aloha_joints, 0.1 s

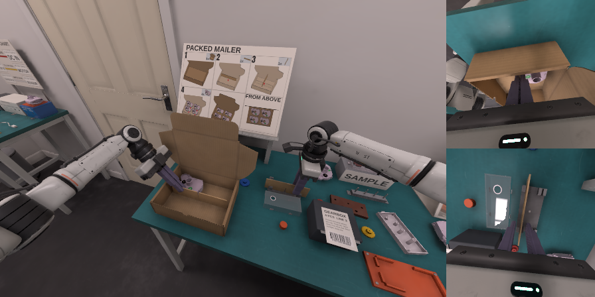R joints 71 42 -79 77 -103 86 -39, 540 -284 46, 0 0 -100, 95 -30 0, 26. L joints 58 31 -53 58 93 -91 -90, 532 168 54, -18 -56 -81, 95 -31 0, 2. Torso joints 383. Base. Head 0 39. Camera 155 0 563, 77 1 -64, 1 -100 0
[1.013, 0.540, -0.926, 1.005, 1.628, -1.580, -1.572, 0.01, 1.242, 0.732, -1.370, 1.335, -1.799, 1.494, -0.680, 0.21, 0.383, 0.000, 0.000, 0.000, 0.008, 0.689]

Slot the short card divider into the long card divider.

[1.012, 0.539, -0.926, 1.002, 1.628, -1.579, -1.575, 0.00, 1.242, 0.732, -1.370, 1.334, -1.799, 1.494, -0.680, 0.00, 0.383, 0.000, 0.000, 0.000, 0.008, 0.689]
